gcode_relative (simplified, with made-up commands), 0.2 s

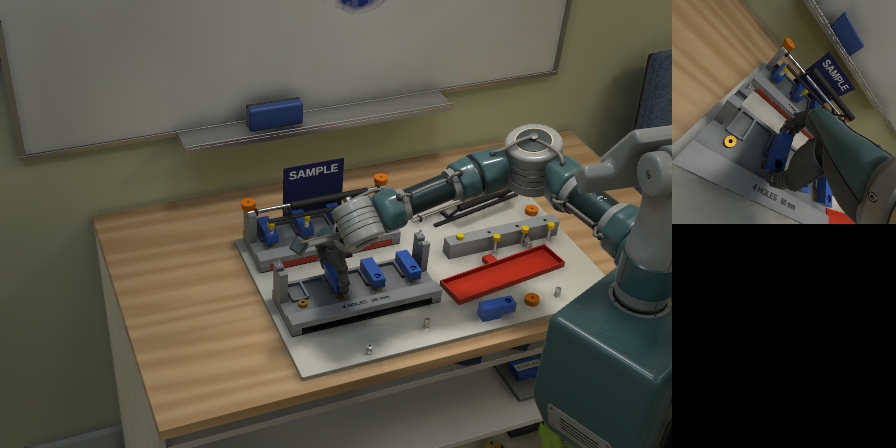R 618 -6 76, -5 -12 -99, 93 -38 0, 62, tips 15 8 124, 23 85 125, 6 85 125, -10 42 56, -22 41 51. Camera -320 953 1197, 56 -57 -60, -69 -72 4

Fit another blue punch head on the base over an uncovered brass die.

G91 G1 X0.5 Y0.6 Z-2.9 A0.1 B-0.2 C0.2 S47.4
